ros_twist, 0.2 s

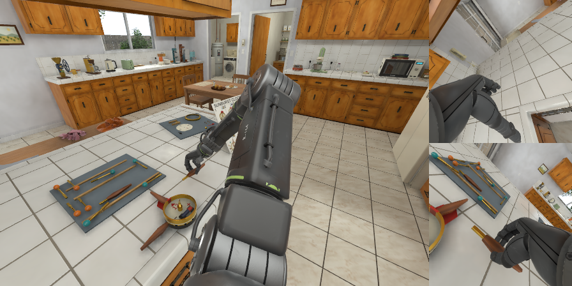R 291 -653 92, 1 0 -100, 93 -37 1, 18, tips 13 25 104, 20 55 105, 5 55 105, -8 33 49, -17 32 46. L 466 360 389, 0 0 -100, -100 0 0, 81, tips 13 10 103, 18 -89 104, 3 -90 105, -11 -90 102, -24 -88 86. Base. Head -77 30. Camera 72 -89 572, 19 -85 -50, -98 -22 0

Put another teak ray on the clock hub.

right_twist: {linear: {x: -0.138, y: 0.072, z: -0.100}, angular: {x: 0.05, y: 0.00, z: 0.06}}
right_gripper: {position: 0.003}
right_thumb: {thumb_x: 0.000, thumb_y: 0.000, thumb_z: 0.000}
right_index: {index_x: 0.000, index_y: 0.000, index_z: 0.000}
right_middle: {middle_x: 0.000, middle_y: 0.000, middle_z: 0.000}
right_ring: {ring_x: 0.000, ring_y: 0.000, ring_z: 0.000}
right_little: {little_x: 0.000, little_y: 0.000, little_z: 0.000}
left_twist: {linear: {x: -0.002, y: -0.001, z: 0.001}, angular: {x: 0.00, y: 0.00, z: 0.00}}
left_gripper: {position: 0.081}
left_thumb: {thumb_x: 0.000, thumb_y: 0.000, thumb_z: 0.000}
left_index: {index_x: 0.000, index_y: 0.000, index_z: 0.000}
left_middle: {middle_x: 0.000, middle_y: 0.000, middle_z: 0.000}
left_ring: {ring_x: 0.000, ring_y: 0.000, ring_z: 0.000}
left_little: {little_x: 0.000, little_y: 0.000, little_z: 0.000}
cmd_vel: {linear: {x: 0.000, y: 0.000}, angular: {z: 0.00}}
head: {pan: 0.00, tilt: 0.00}
